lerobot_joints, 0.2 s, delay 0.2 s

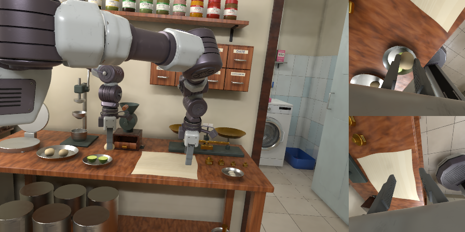R joints 91 8 -119 63 -49 10 -166, 654 -38 86, 19 20 -96, -66 -70 -28, 58. L joints 90 41 -111 102 -69 -5 120, 485 247 73, 1 0 -100, -50 -86 0, 30. Torso joints 788. Camera -44 -641 438, 69 69 -20, 71 -70 8
{"right_j1.pos": 91.3, "right_j2.pos": 8.4, "right_j3.pos": -118.5, "right_j4.pos": 62.7, "right_j5.pos": -48.5, "right_j6.pos": 10.2, "right_j7.pos": -166.3, "right_grip.pos": 56, "left_j1.pos": 90.1, "left_j2.pos": 40.6, "left_j3.pos": -110.8, "left_j4.pos": 101.8, "left_j5.pos": -69.2, "left_j6.pos": -4.5, "left_j7.pos": 120.3, "left_grip.pos": 29, "t1.pos": 787.7}

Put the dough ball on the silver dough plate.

{"right_j1.pos": 88.9, "right_j2.pos": 6.2, "right_j3.pos": -119.5, "right_j4.pos": 55.8, "right_j5.pos": -46.8, "right_j6.pos": 11.8, "right_j7.pos": -167.2, "right_grip.pos": 56, "left_j1.pos": 89.6, "left_j2.pos": 50.4, "left_j3.pos": -109.4, "left_j4.pos": 105.3, "left_j5.pos": -70.8, "left_j6.pos": -5.5, "left_j7.pos": 132.2, "left_grip.pos": 29, "t1.pos": 787.5}
